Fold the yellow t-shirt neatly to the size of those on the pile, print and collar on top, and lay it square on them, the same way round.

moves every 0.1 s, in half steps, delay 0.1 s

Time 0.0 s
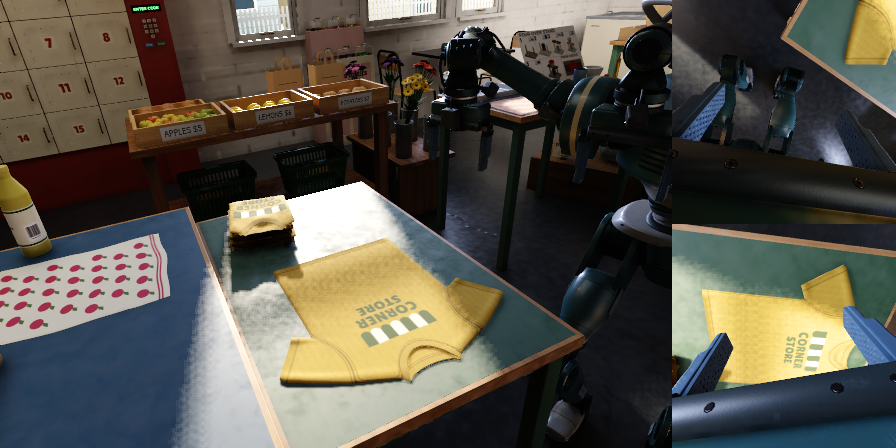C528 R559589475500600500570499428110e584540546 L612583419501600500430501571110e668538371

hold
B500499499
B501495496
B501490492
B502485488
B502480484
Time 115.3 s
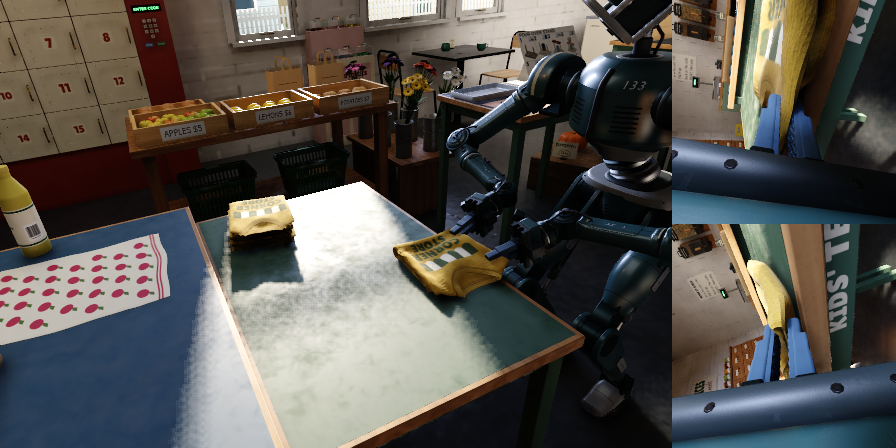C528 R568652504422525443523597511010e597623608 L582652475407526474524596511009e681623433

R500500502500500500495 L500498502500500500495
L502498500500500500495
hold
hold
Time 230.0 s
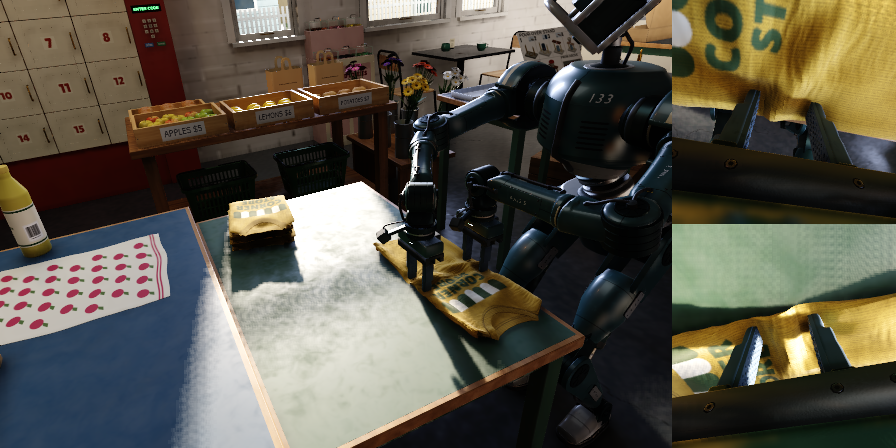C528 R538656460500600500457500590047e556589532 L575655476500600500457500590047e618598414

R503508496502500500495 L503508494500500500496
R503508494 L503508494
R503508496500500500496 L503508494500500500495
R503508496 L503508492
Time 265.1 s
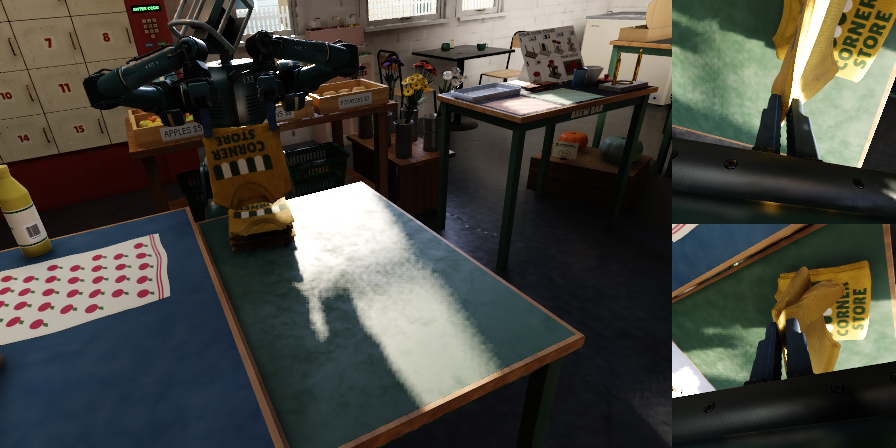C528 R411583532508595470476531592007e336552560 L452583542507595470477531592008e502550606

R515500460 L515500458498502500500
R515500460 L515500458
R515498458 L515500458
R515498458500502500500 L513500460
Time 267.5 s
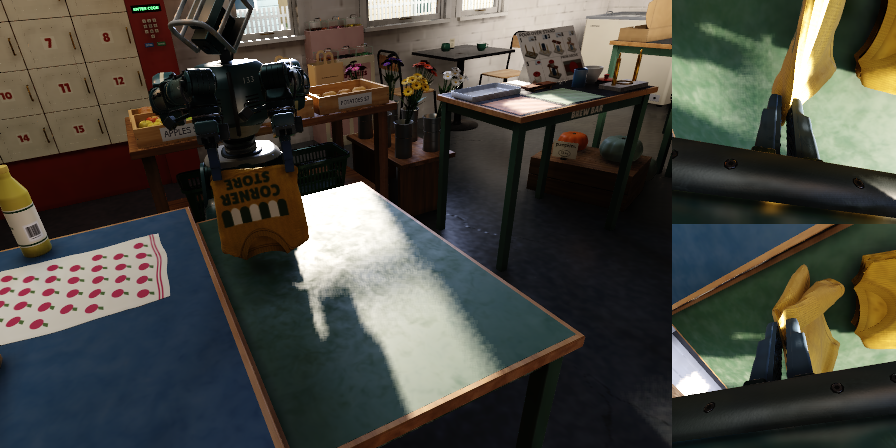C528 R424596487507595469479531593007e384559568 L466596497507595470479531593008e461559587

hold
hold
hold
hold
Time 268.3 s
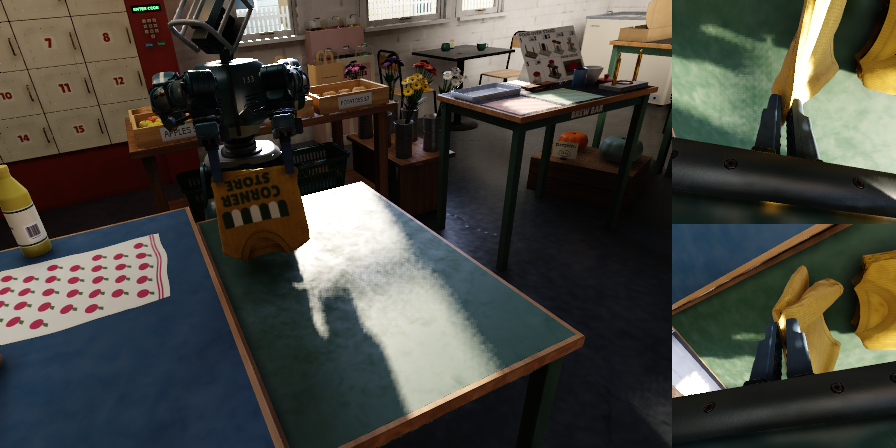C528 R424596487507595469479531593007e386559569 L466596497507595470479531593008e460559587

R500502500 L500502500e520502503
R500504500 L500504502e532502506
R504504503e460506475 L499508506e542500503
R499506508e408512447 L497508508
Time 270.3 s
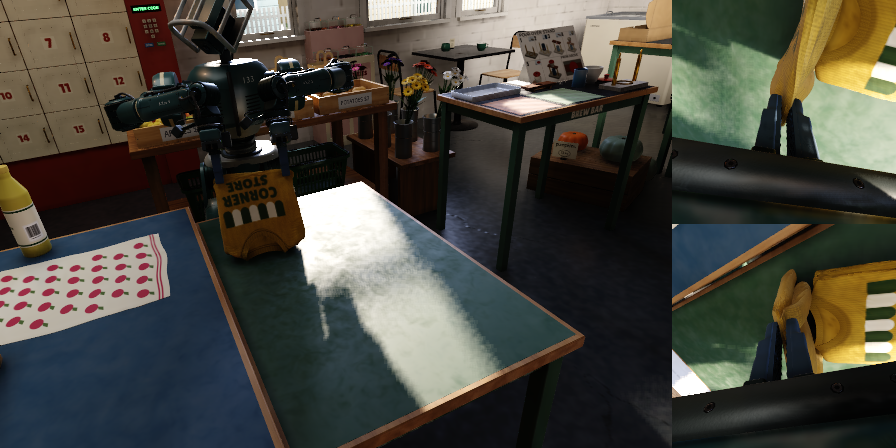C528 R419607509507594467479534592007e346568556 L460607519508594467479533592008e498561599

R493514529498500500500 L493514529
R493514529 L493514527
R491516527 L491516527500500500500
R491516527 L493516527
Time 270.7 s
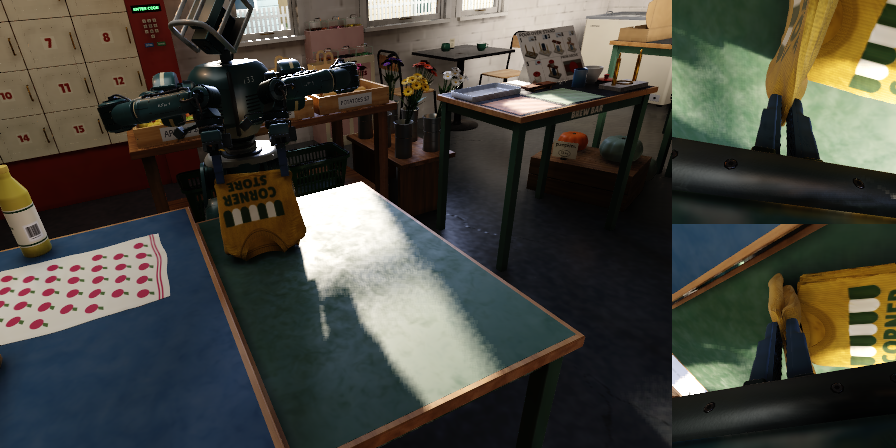C528 R417610516508594466479535591007e341569556 L458610525508594466479535592008e502562601

R491516527 L493516529498500500500
R491518527498500500500 L493516527
R493520527 L493518527
R493520527 L493520527
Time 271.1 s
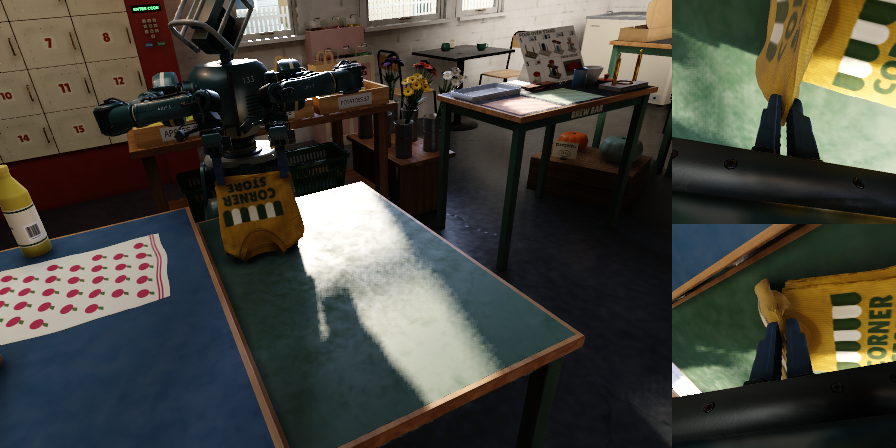C528 R415613522508594466479535591007e338571556 L456614531508593465479536591008e505563604

R493518527498500500500 L493520527498500500500e509500508
R493518527 L491520527
R491520527 L494520525
R492522525 L494520525
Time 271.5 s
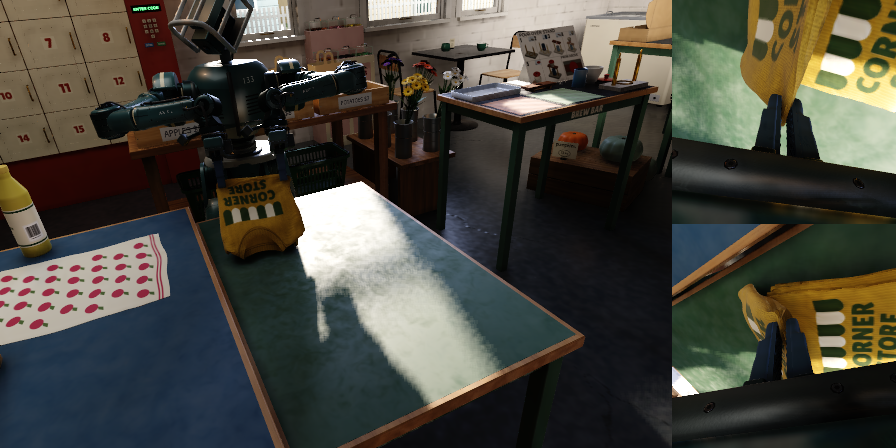C528 R414618528509593464480537591007e335573557 L455618537508593464479537591008e508564606

R494522523498500502500 L494520525498500500500
R494520521 L494520523
R495518519 L495520519
R495516517 L495516515
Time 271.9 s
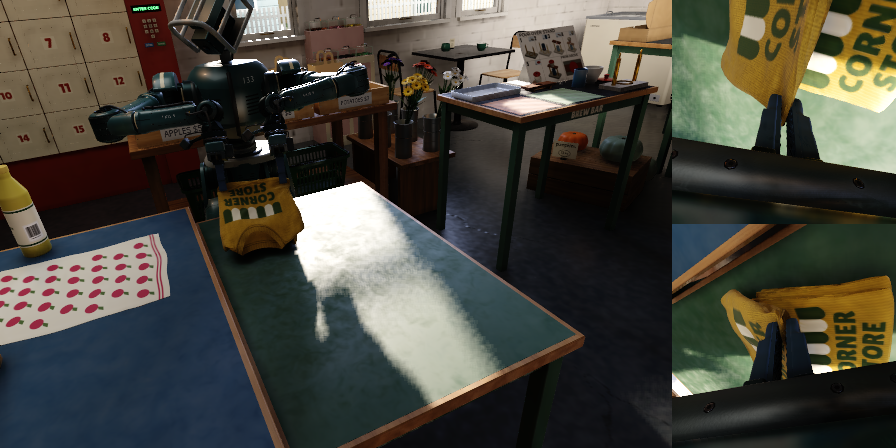C528 R412622533508593463479537590007e333576557 L453622543508593463479538590008e510566607

R495514515 L496514513
R496512511498500500500 L496512513
R497508508 L498508510498500500500
R499506508 L499506508
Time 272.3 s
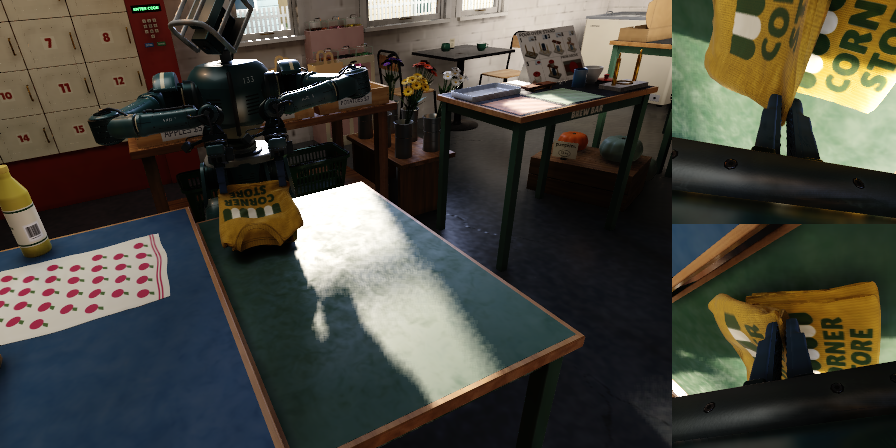C528 R411626536508593463480538590007e332577557 L452626546508593463479538590008e510567607

R499504506 L499504504
hold
hold
hold
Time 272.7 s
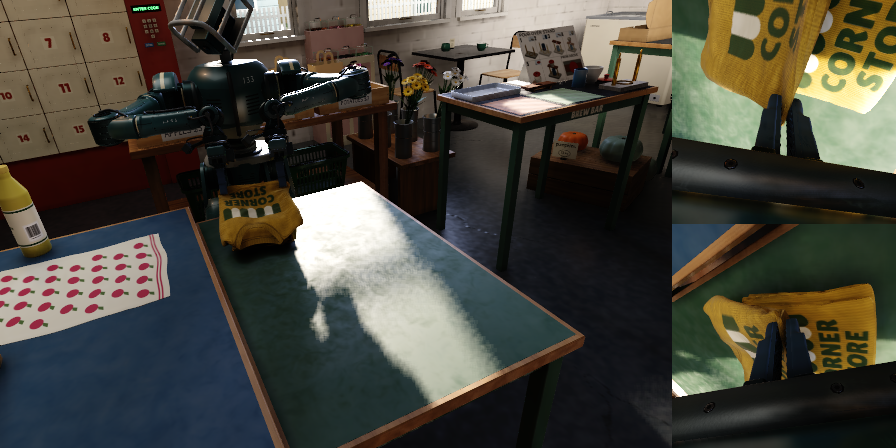C528 R411627538508592463480538590007e331578557 L452627547508592463480538590008e511567608

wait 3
R500502502 L500502502
R499504506 L499504506
R496508510 L498508510
R496508511 L498510512
R498510514498500500500e492500501 L498510514
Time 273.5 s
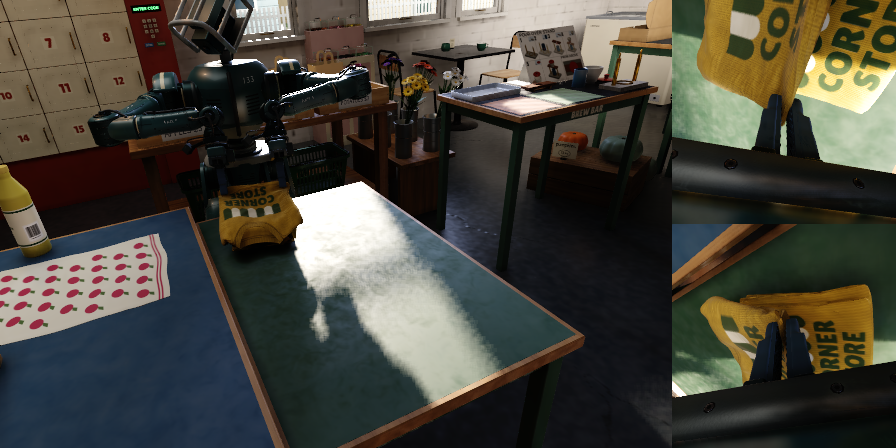C528 R411627538508592463480538590007e331578557 L452627548508592463479538590008e511568608

R495512515e494500501 L497512516498498500500
R495512515e492502501 L495512517
R495512515500498500500 L495512517
R497510516 L495512517
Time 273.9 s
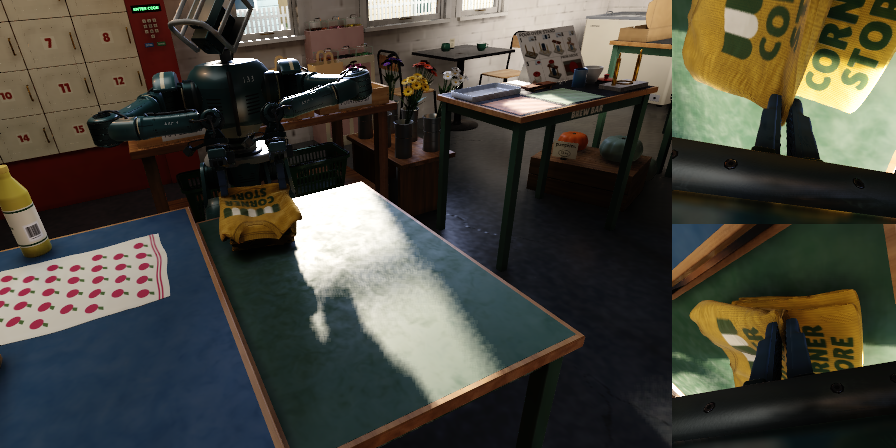C528 R410630542508592462480539590007e330579557 L451630551509592462479539590008e512569609

R497512518 L497512518
R497512518 L497512518
R495512517498500500500 L495512517498500500500
R495512517 L495512517
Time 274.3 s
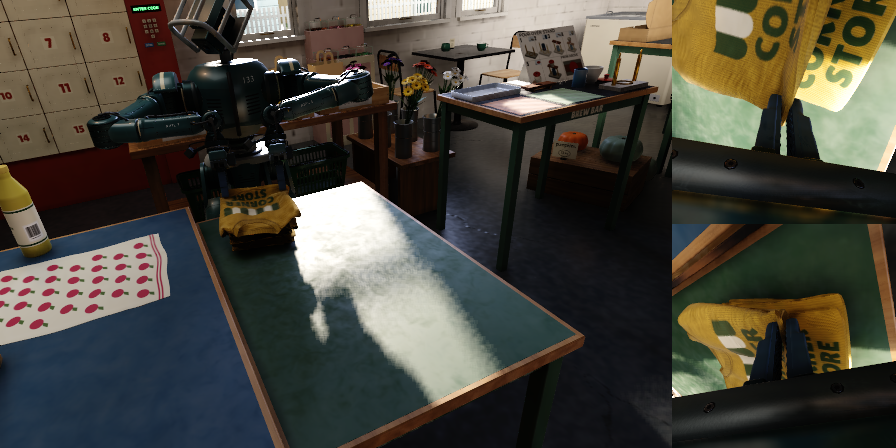C528 R409632546509592462479539590007e330580558 L450633555509592462479539590008e512570609

R495512517 L497512518
R497512518 L497512518e498498500
R497512518 L497510518
R495510515 L495508515
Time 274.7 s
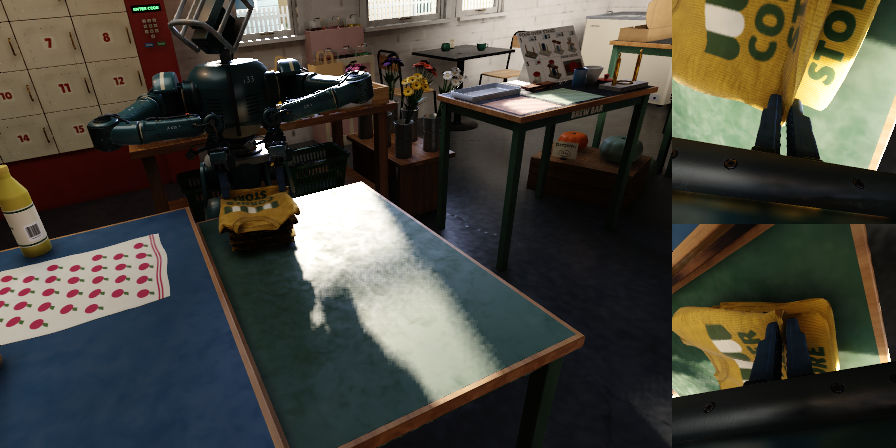C528 R408635550509592461479540589007e329582558 L449635559509592461479540589008e513571609

R496508513 L498510514
R498506510 L498508512
R499504506498500500500 L499504508
hold
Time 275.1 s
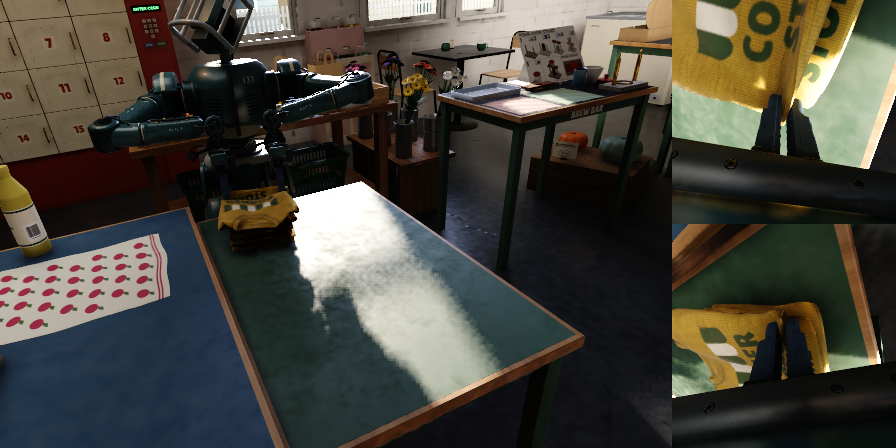C528 R408637552509592461479540589007e329583558 L449637562509592461479540589008e513572610

hold
L500502500
hold
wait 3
R500500500500500500505 L500500500498500500504
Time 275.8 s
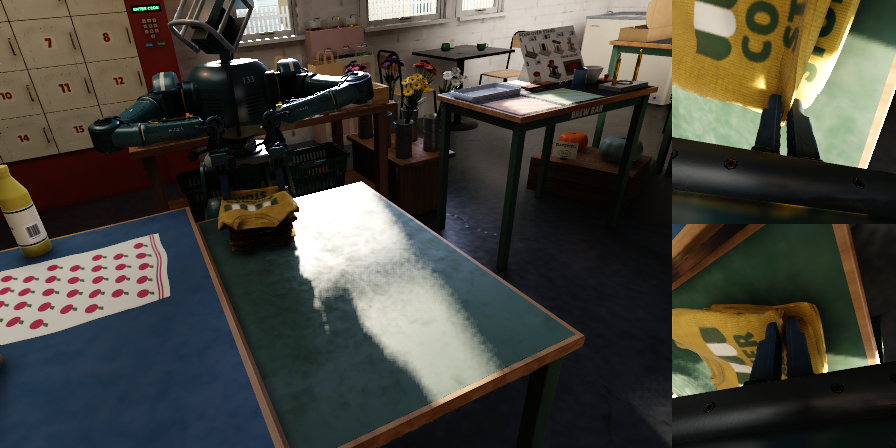C528 R408637553509591460479541589007e329583558 L449637563509592461479540589008e513572610

hold
R500500500500500500507 L502500500500500498507
hold
R500500500500500500505 L500500500500500500505
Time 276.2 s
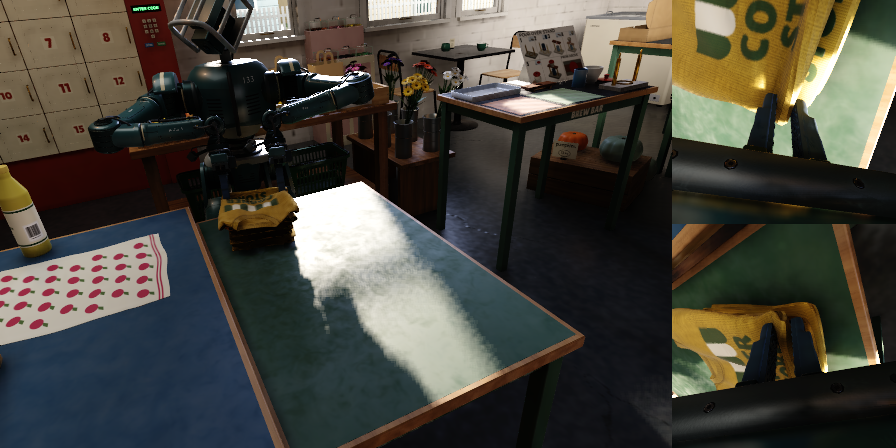C528 R408637553509591460479541589019e329583558 L449637563509591460479541589019e513572610

hold
R500500500500500500505 L500500500500500500504
hold
R500500500500500500497
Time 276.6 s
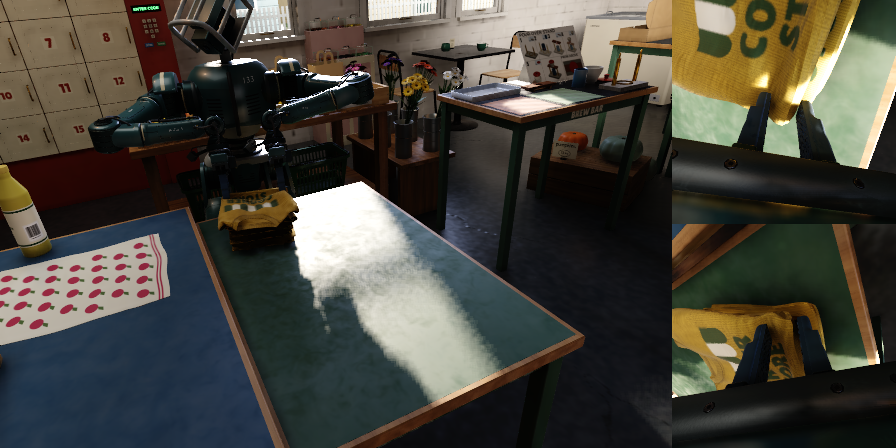C528 R408637553509591460479541589029e329583558 L449637563509591460479541589028e513572610

R500500500500500500490
hold
R500500502500500500510
R500500502502500500500 L500498502
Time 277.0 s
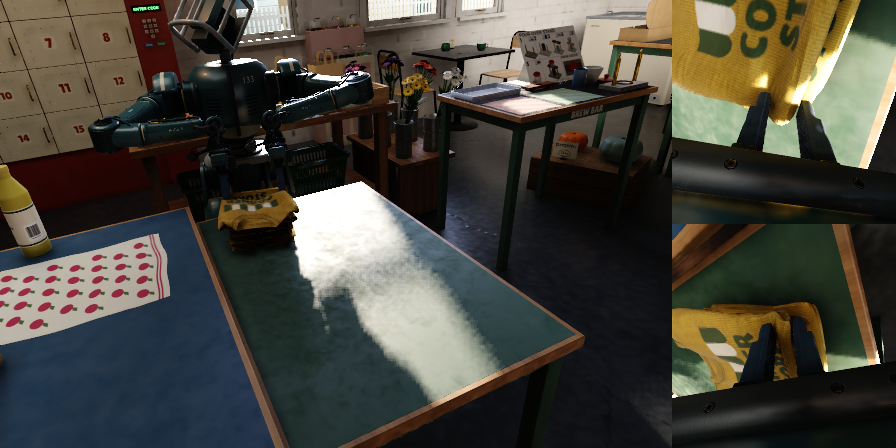C528 R408637553509591460479541589019e329583558 L449637563510591460479541589028e513572609

R500498502 L499498504502500500500
R499496504 L499496504
R499496504502500500500 L499496504502498500500
R499494504 L497494506
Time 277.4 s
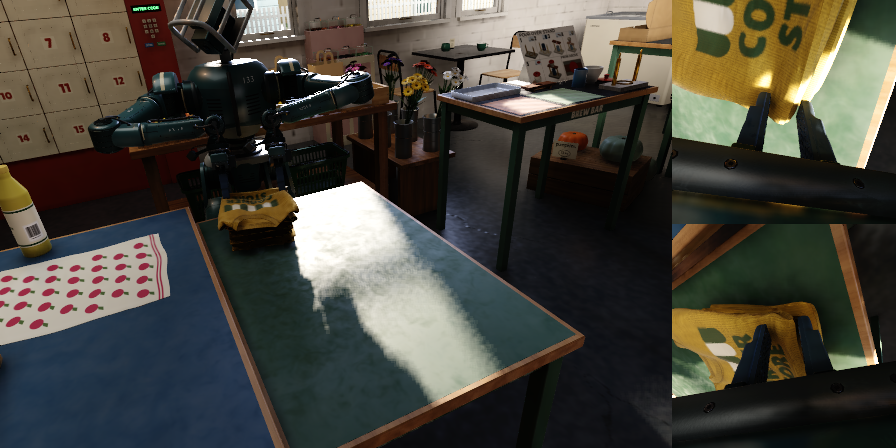C528 R408637553509592461479540589029e329583558 L449637563509592461479540589028e513572610

R497492506504500501500 L497492506504500503500
R497490508506500501500 L499492506506502503503
R499490508506500501500 L499490506506500501500
R499490508504500501503 L497490508506500501500
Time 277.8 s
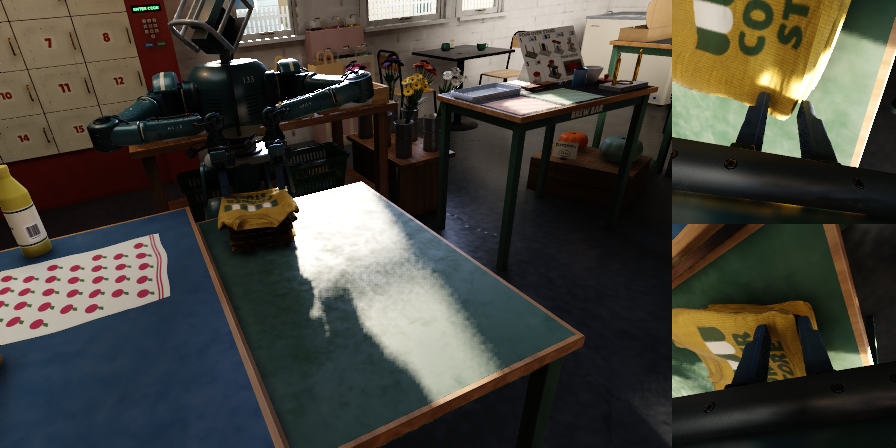C528 R407635555509593464479537590029e329582558 L448635564508593464479537590031e513571610

R497490508506498503500 L497488508506500501500
R497488508508500503500 L499488508506500501500
R499486508510500502500 L499488508510500502500
R499486508510500502500 L499486508512500502500
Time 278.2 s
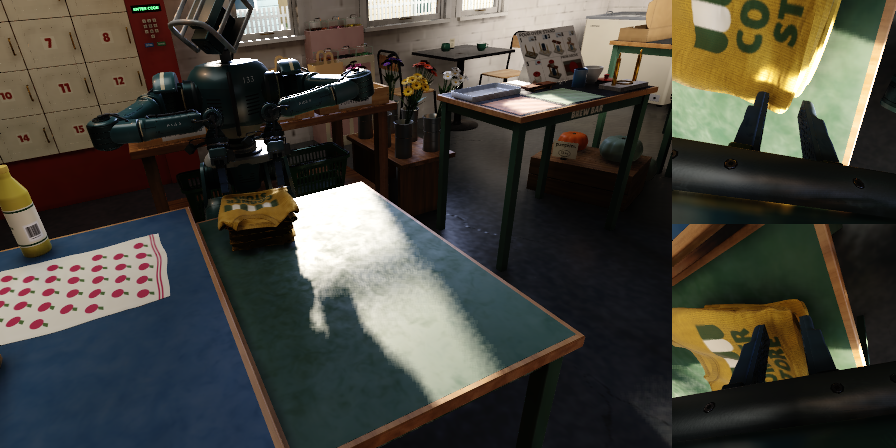C528 R407633556507594468478533592032e329581558 L448633566508594468478533592031e513569610

R499486508512500502500 L497484508510500504500
R499484508512500502503 L497484508510500504503
R497482508510500504500 L499482508510500502500
R497482508508500503500 L499482508508500501504
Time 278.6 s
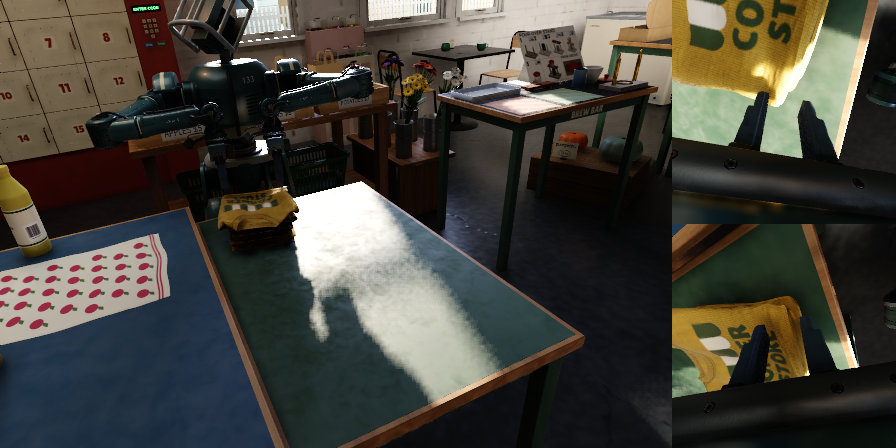C528 R406629558506597476478525594035e329579558 L447629568506597476478525594033e513568610

R499480508504500501503 L499480508506500501500
R499480508502500500512 L499478508502500500509
R497476508 L499476508
R497474506500498500512 L499474508500500500512
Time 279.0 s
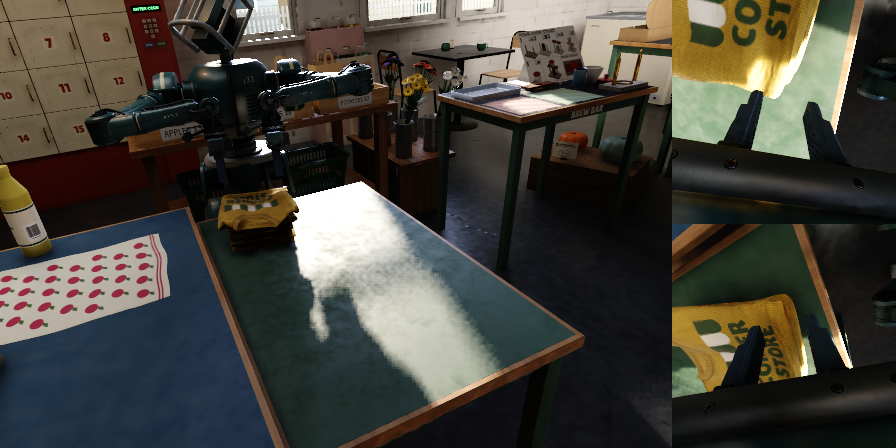C528 R406625560505598480478521595046e329577558 L447625569505598479477521595046e513566611

R495472505 L499472508
R495470507500500500513 L498470510500498500513
R497470508500500500500 L500470510e501480506
R497470506500498500513 L501470508500498500513e499478506
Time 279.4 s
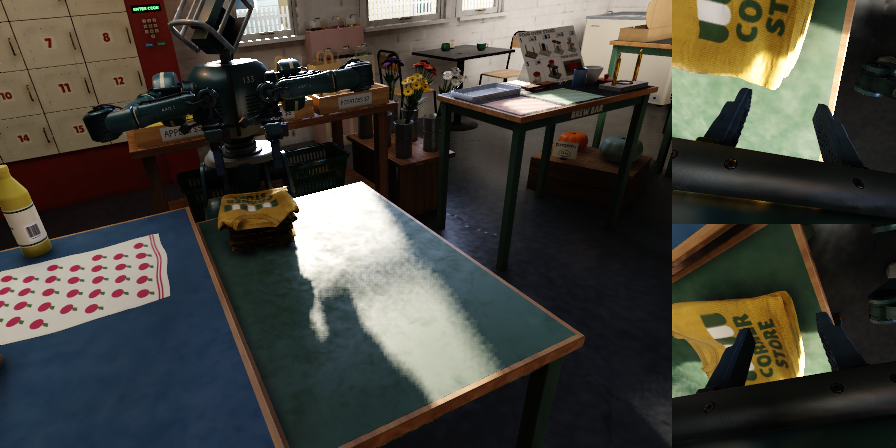C528 R405619561505598480477521595066e329574558 L447619571505598479477521595066e513563612

R497470506e500474502 L501470508
R497470506500500500514e500474502 L501470508502500500514
R497470506e500480502 L501470508
R495472505500500500512e502484502 L501470508500500500512
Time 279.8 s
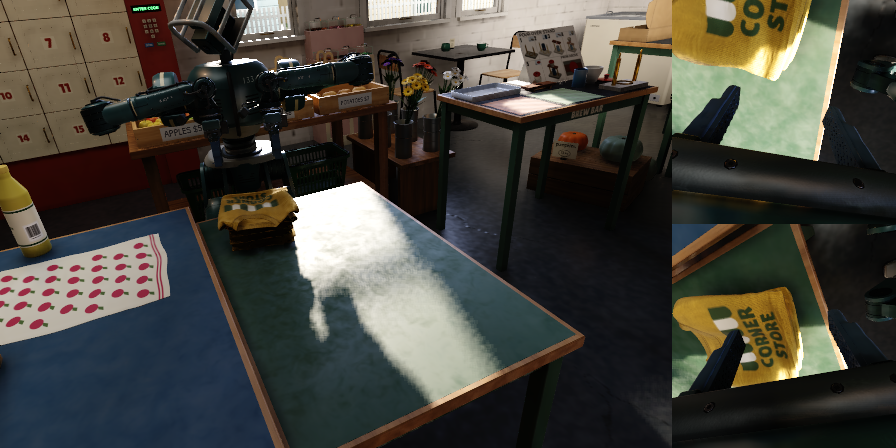C528 R404612563505598480476521595088e329570558 L447612573505598480476521595088e514558613

R497472506e500482502 L501470508
R497474506500498500508e499476504 L501476508500498500508
R497478504 L499478504
R497484504500500500503 L499482504500500500503
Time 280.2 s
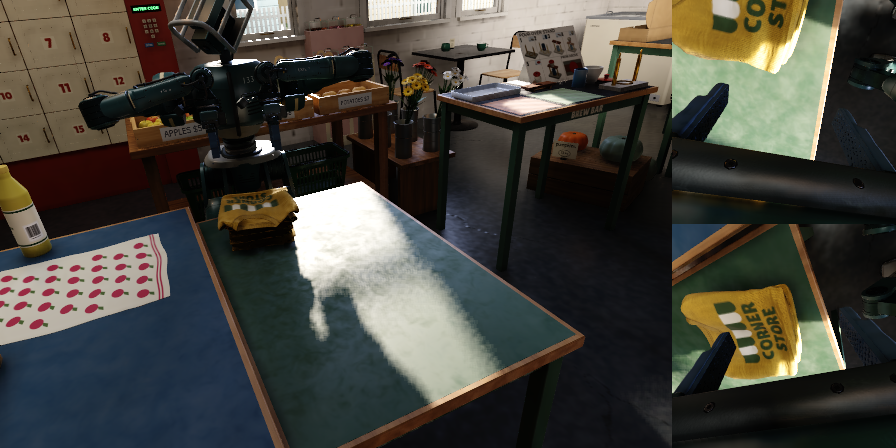C528 R404605564506598480476521595107e328565558 L447606575505598480476521595107e514556614

R498486502 L501486504500500500500
R500488502 L502490502
L500494502
hold
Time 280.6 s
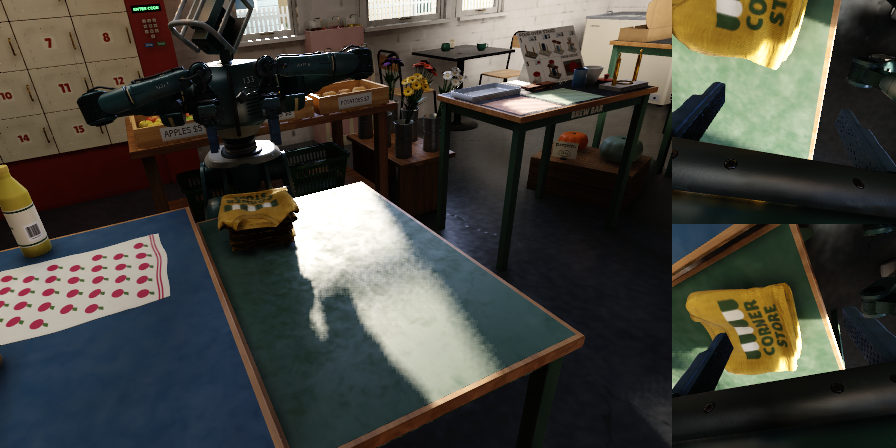C528 R403602564506598480476521595110e328563559 L447602576505598480475521595110e514554615

hold
R499502494 L503500494
R498502486502500502495 L508502487502500500495
R498504479 L513506482
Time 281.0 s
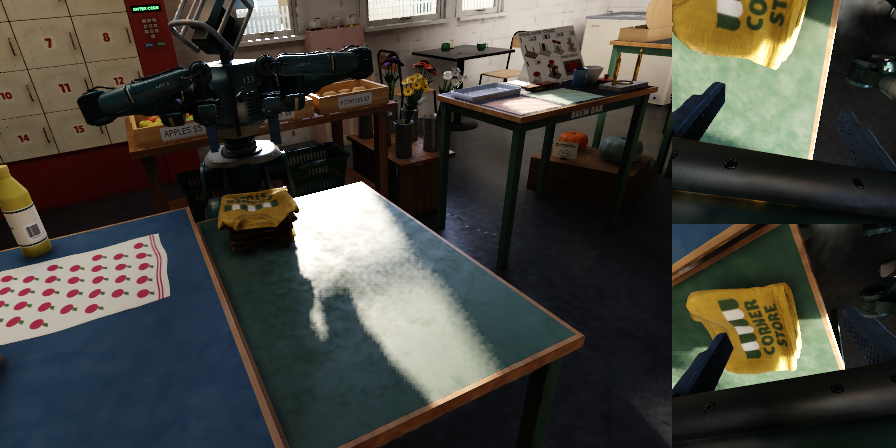C528 R403602564506598480476521595110e328563559 L447602576505598480475521595110e514554615

R499506473504500501493 L516508476504500501495
R498508465504500501500 L517508471504500501500
R497510459504498501495 L520510467504500501494
R497514459506498501500 L524514466506500501500
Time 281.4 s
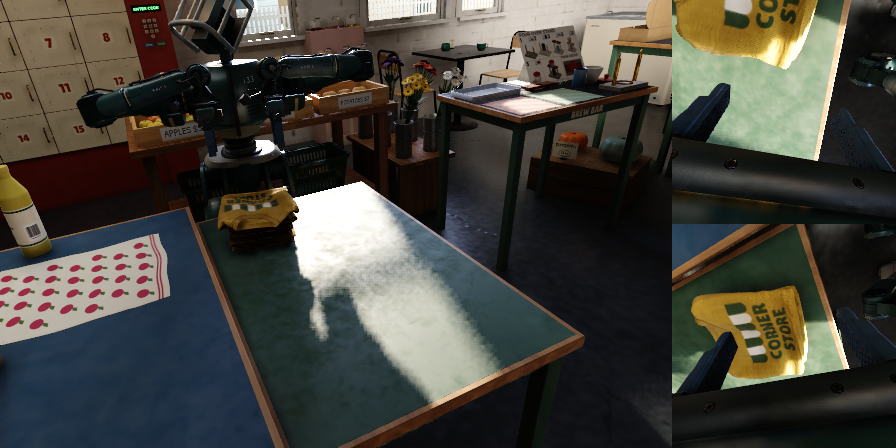C528 R403603559505598482476519595100e327565559 L450603571505598482475519595101e514556615

R497516457506500501496 L525516462506498501496
R500518455506500501500 L523518461504500501500
R500518455506500501495 L523520463504500501495
R499520459504500501500 L522520465506500503500e497508493
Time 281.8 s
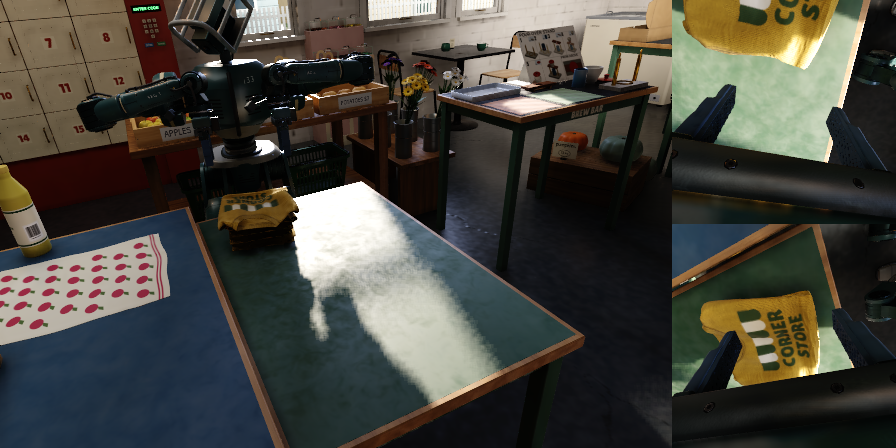C528 R402607548504599487475514596091e327568559 L455607562504599486475514596091e514559614

R499520459504500501496 L520520465506500503496e493506491
R501520462506500501500 L520522467504500501500
R501522462506500503496 L520524467504500501496
R501522462504500503500 L518524467506500501500
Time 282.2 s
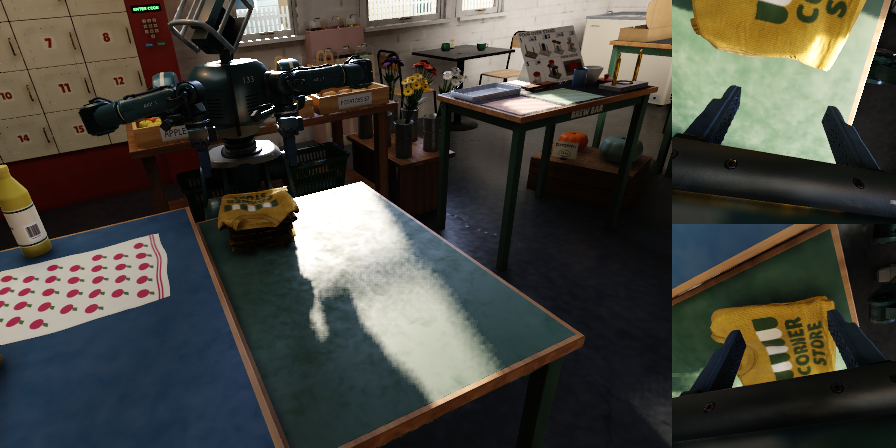C528 R402611539503600491475509596082e328571558 L460612555502600491475510596082e513562612

R503524462506500501496 L518524467506500501496
R503528462506500501500 L518526467506500501500
R503530462506500501497 L518530467506500501497
R502532464506500501500e517508497 L518534469506500501500
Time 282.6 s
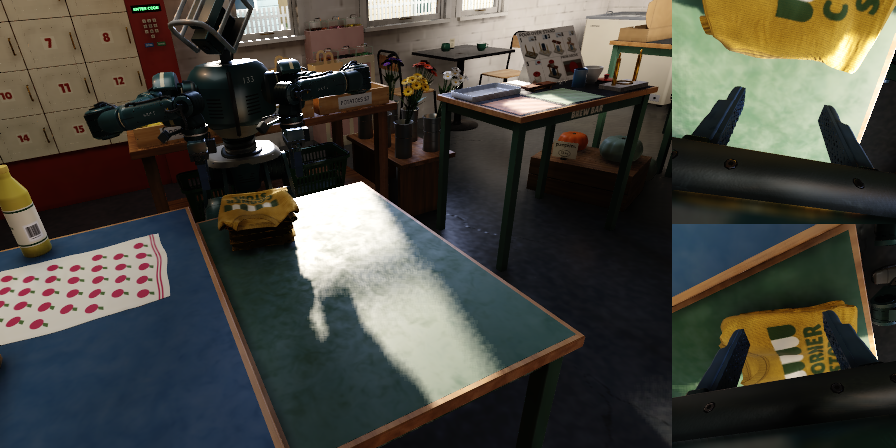C528 R402617531501600496474504597074e331573557 L464617547501600496475505597074e511565608

R504534468506500501500 L515534470506500501500
R502536478 L510536479
R500538486502500500500 L504538487
R501536492 L503538492500500500500
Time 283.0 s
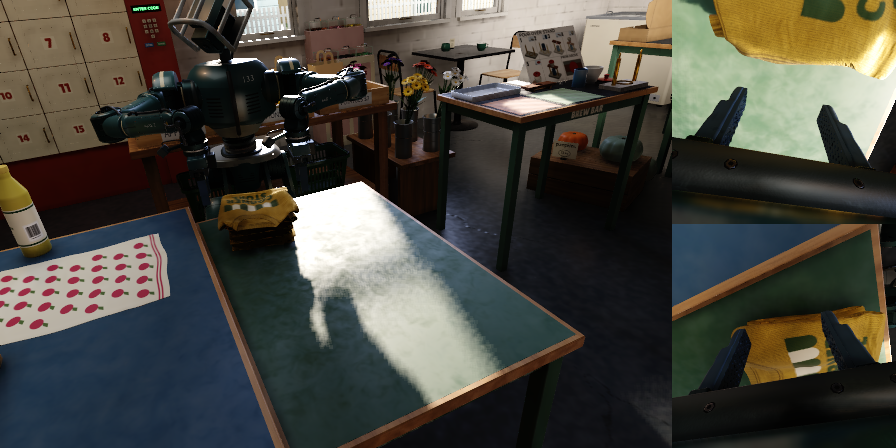C528 R402625524500600500474500597071e335576557 L467625541500600500475500597071e507569605

R503536494 L503536494
R503534496 L500534498
R500528498 L500528500
R498520500 L500522500
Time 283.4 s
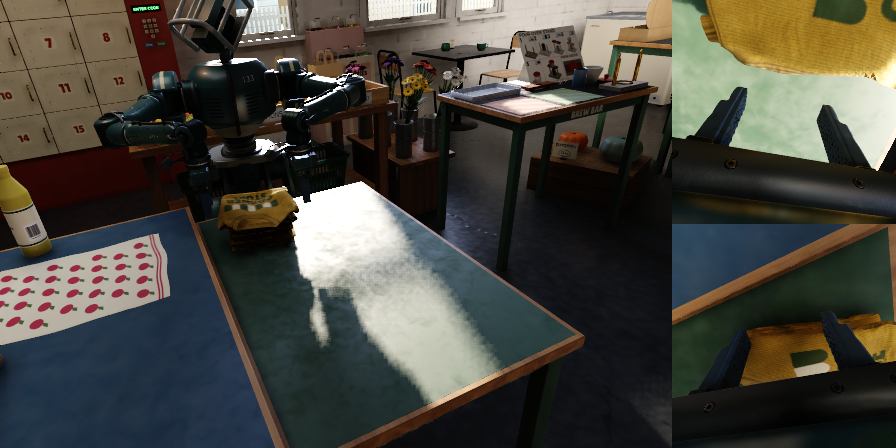C528 R403633523500600500474500597071e336580557 L468633540500600500475500597071e507573604

R500516500 L500514500
L500508500
R500502500
L500500500
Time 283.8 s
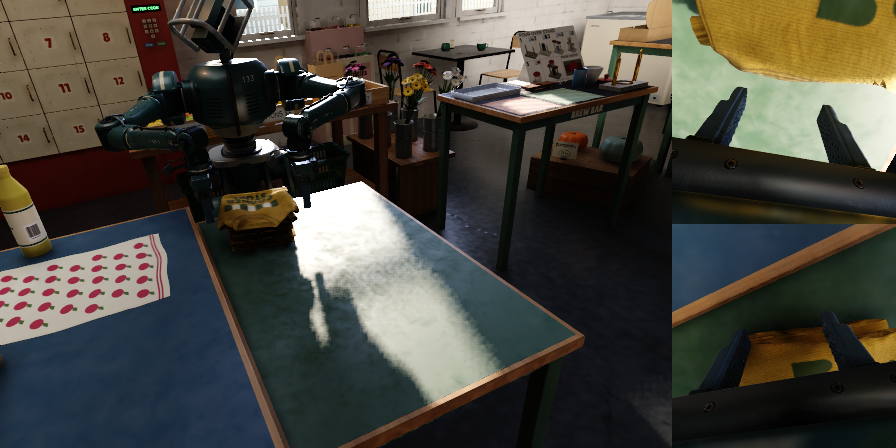C528 R403636523500600500474500597071e336582557 L468636540500600500475500597071e507575604

hold
R500500500500500500497 L500500500500500500497
R502500498 L498500498
R502500498500500500497 L499500496500500500496
R505500497 L497500493
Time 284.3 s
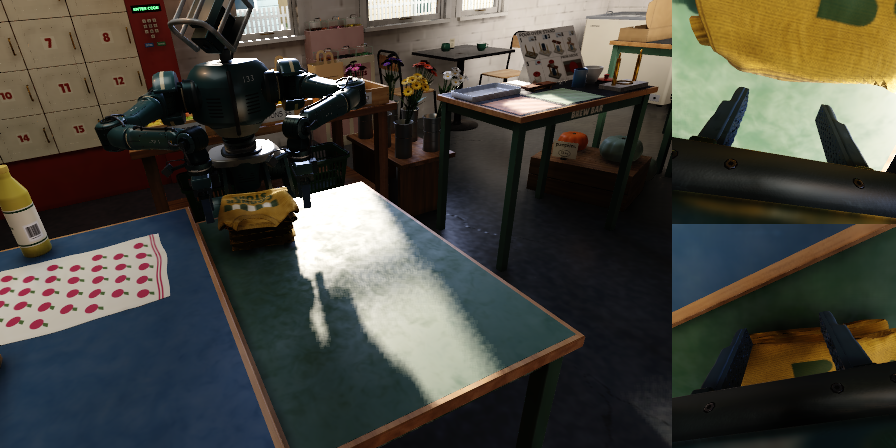C528 R403636522500600500474500597068e336582557 L468636540500600500475500597068e507575604

R507500497500500500495 L495502493500500500495
R509502495 L493502493
R511504496500500500496 L495502493500500500496
R511504496 L493504491
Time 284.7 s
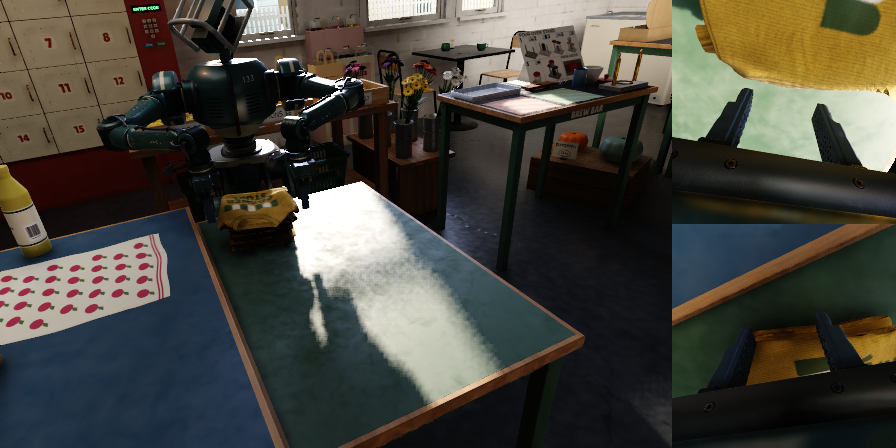C528 R404636522500600500474500597060e337582557 L467637538500600500475500597060e505575602

R511504498 L493504493
R510504500 L491504494
R510506500500500500497 L491506494500500500497
R508506499 L491506494
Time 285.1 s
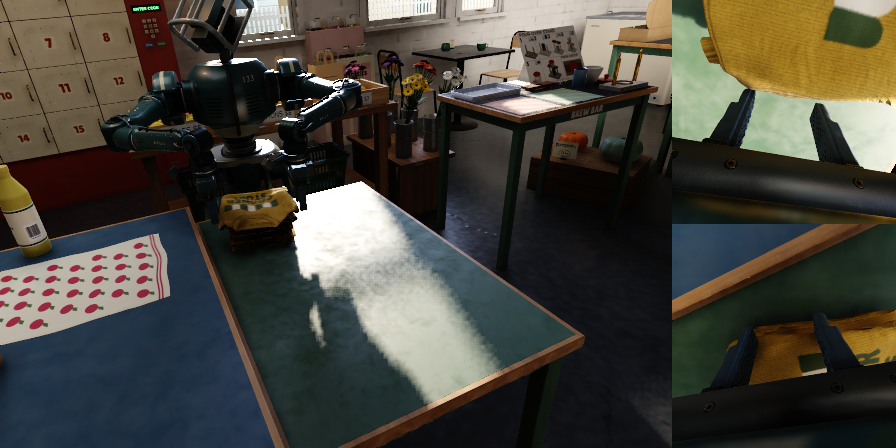C528 R407637521500600500474500597056e340582556 L465637537500600500475500597056e503575601

R508508501 L492506497e497496495
R508508501e506498499 L492508499
R508508501 L492508499
R510506502 L492508497
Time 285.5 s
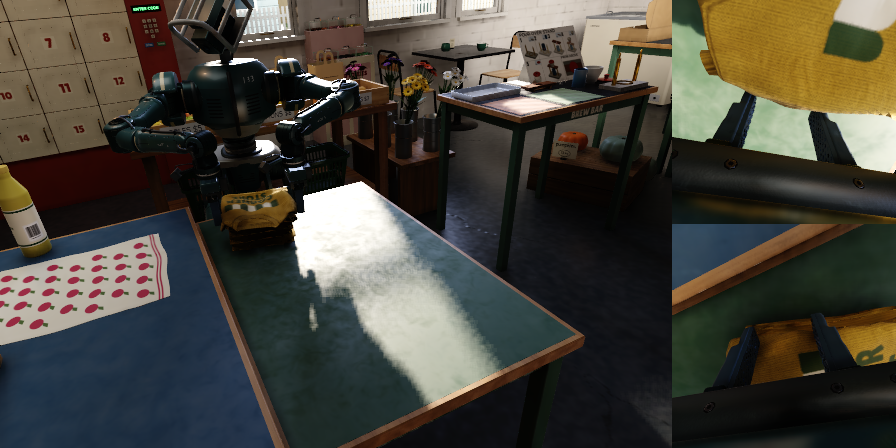C528 R408639521500600500474500597053e342583556 L463639536500600500475500597053e502575600

R510508504 L492506497
R510506502 L490506496
R510504502 L490504498
R510504504 L490504498
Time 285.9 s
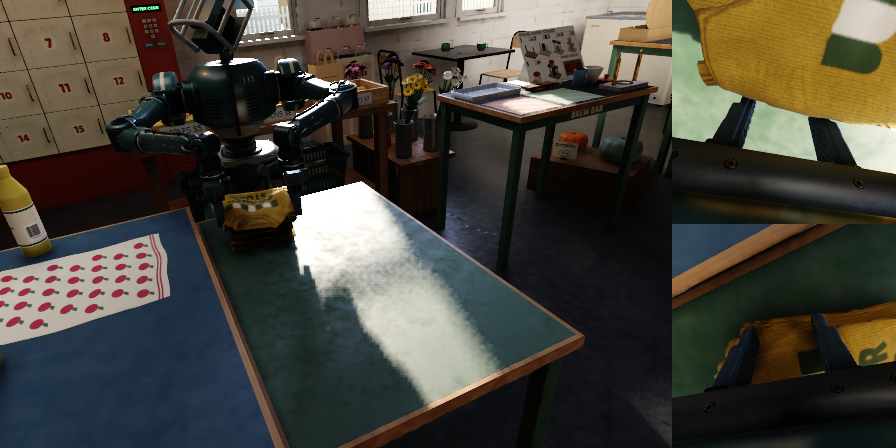C528 R410640522500600500474500597053e343583556 L461641535500600500475500597053e500576599

R511504504 L490502496
R511504504500500500500 L489502496
R498500500 L500502500500500500500
hold
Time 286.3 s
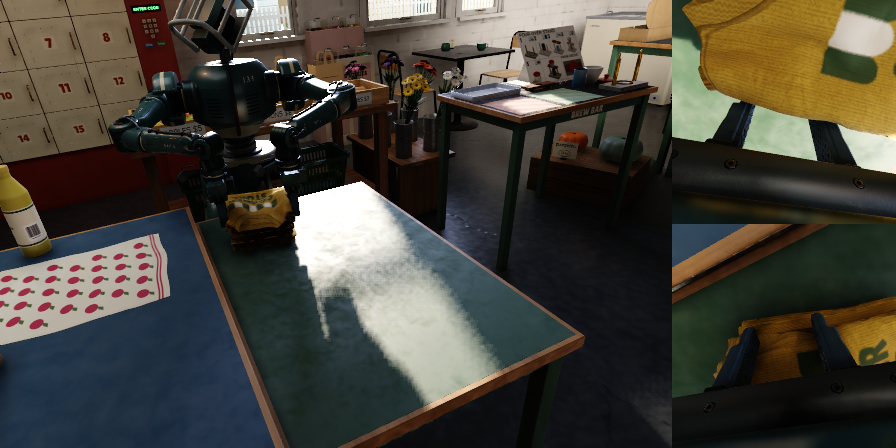C528 R412641522500600500475500597053e345583556 L460641535501600500474500597053e499577598

R496500499
hold
hold
hold
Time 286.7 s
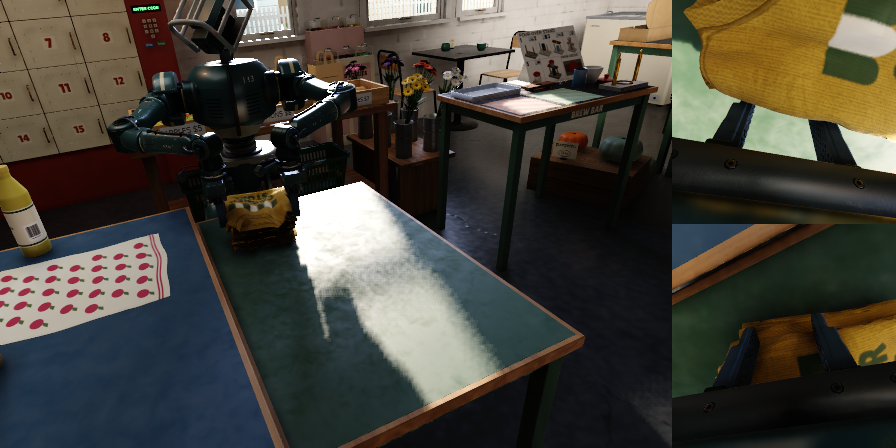C528 R411641522500600500474500597053e344583556 L460641535501600500474500597053e499577598

hold
L502500500500502502500
R502498500
L500498502
R504496501 L498498502
